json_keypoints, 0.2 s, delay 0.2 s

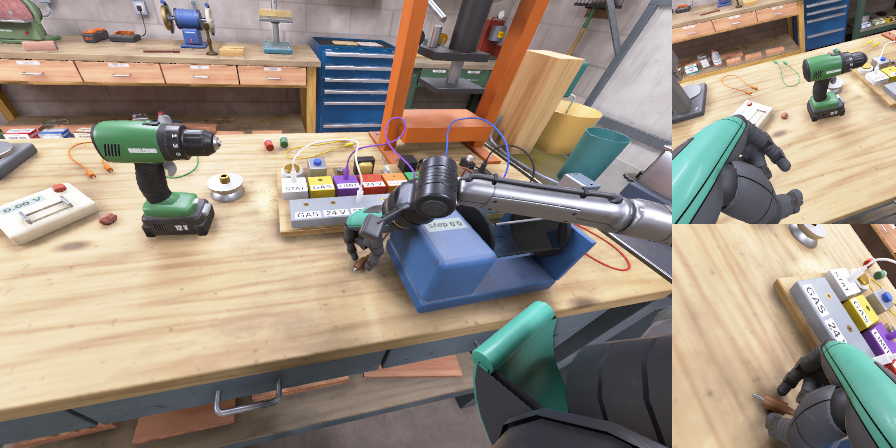R 378 -286 19, -11 -1 -99, 98 17 -11, 10, tips 15 29 124, 15 65 126, 6 43 74, -10 40 66, -21 39 60. L 428 297 283, -15 -45 -88, -95 31 0, 11, tips 15 -28 124, 15 -65 125, 6 -43 74, -10 -40 66, -21 -39 60. Base. Head -32 36. Camera 128 -46 406, 62 -43 -66, -52 -85 6
{"right": {"points": [391.4, -285.0, 137.9, 363.4, -288.9, 20.3, 393.0, -283.7, 17.0], "thumb": [15.0, 28.9, 124.2], "index": [15.3, 65.1, 125.7], "middle": [6.1, 43.0, 73.7], "ring": [-9.9, 40.3, 65.8], "little": [-21.0, 39.0, 59.7]}, "left": {"points": [445.4, 350.9, 388.5, 413.2, 302.1, 282.6, 442.6, 292.7, 282.5], "thumb": [15.2, -28.4, 124.4], "index": [15.5, -65.3, 125.1], "middle": [6.1, -43.3, 73.7], "ring": [-9.7, -40.3, 65.7], "little": [-21.0, -38.9, 59.5]}, "base": [0.0, 0.0, 0.000], "head": [-0.551, 0.620]}

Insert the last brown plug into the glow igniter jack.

{"right": {"points": [391.5, -285.1, 136.6, 366.5, -288.3, 18.7, 390.1, -284.2, 16.0], "thumb": [15.0, 32.9, 124.2], "index": [15.3, 58.9, 125.6], "middle": [5.8, 43.4, 73.7], "ring": [-10.0, 40.4, 65.8], "little": [-20.7, 38.8, 59.7]}, "left": {"points": [445.5, 351.0, 388.4, 413.3, 302.1, 282.5, 442.6, 292.7, 282.5], "thumb": [15.4, -28.8, 124.3], "index": [14.8, -64.8, 125.2], "middle": [5.8, -43.7, 73.3], "ring": [-9.7, -40.3, 65.1], "little": [-20.8, -38.9, 59.6]}, "base": [0.0, 0.1, 0.000]}
